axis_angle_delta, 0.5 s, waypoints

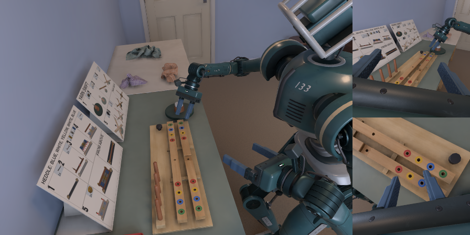R 459 -279 127, 41 36 -84, 68 -73 2, 46. L 338 208 309, 54 -84 -7, -82 -51 -25, 110. Base. Camera 519 696 786, -3 -82 -57, -99 9 -8

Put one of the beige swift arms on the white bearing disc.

right position: 0.3 10.8 -3.6; rotation: -0.03 0.03 1.00 33.6
left position: 0.0 0.0 0.0
base: 0.0 0.0 0.0
